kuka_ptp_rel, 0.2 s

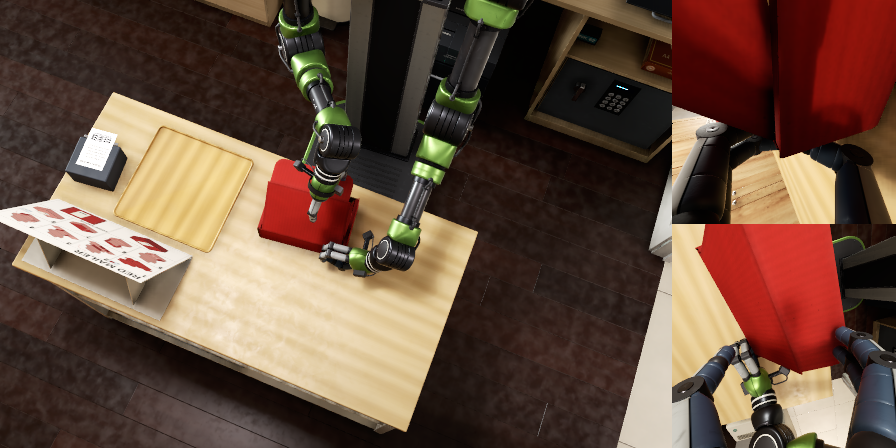R joints -35 3 111 -25 -89 -139, 445 -15 989, -11 -1 -99, -97 20 10, 110, tips 0 -64 145, 12 63 147, -12 63 147. L joints -4 17 50 31 -61 -99, 548 10 822, 8 -92 -37, 8 38 -92, 0, tips 0 4 128, 12 -5 130, -12 -6 130. Torso joints 747. Base. Camera 1019 182 2548, -31 -9 -95, -32 95 1

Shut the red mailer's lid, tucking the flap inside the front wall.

R: PTP_REL {A1 -0.54, A2 -2.04, A3 -0.75, A4 0.19, A5 2.06, A6 1.58}
R: GRIP(109.5)
L: PTP_REL {A1 -0.02, A2 -0.23, A3 0.43, A4 -0.05, A5 -0.12, A6 0.11}
